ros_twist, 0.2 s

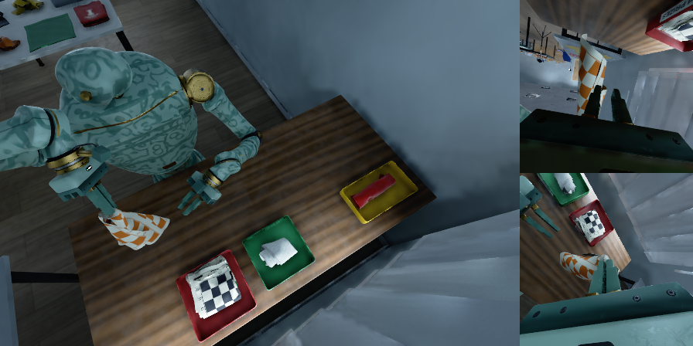R 442 -115 469, 59 -2 -81, 76 -32 57, 3. L 440 6 248, 22 -93 -30, 97 23 0, 20. Base. Camera 757 117 1005, -37 21 -91, 50 87 0

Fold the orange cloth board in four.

right_twist: {linear: {x: 0.013, y: 0.018, z: -0.003}, angular: {x: 0.00, y: 0.01, z: -0.46}}
right_gripper: {position: 0.004}
left_twist: {linear: {x: 0.012, y: -0.068, z: 0.068}, angular: {x: -0.05, y: -0.02, z: 0.19}}
left_gripper: {position: 0.020}
cmd_vel: {linear: {x: 0.000, y: 0.000}, angular: {z: 0.00}}
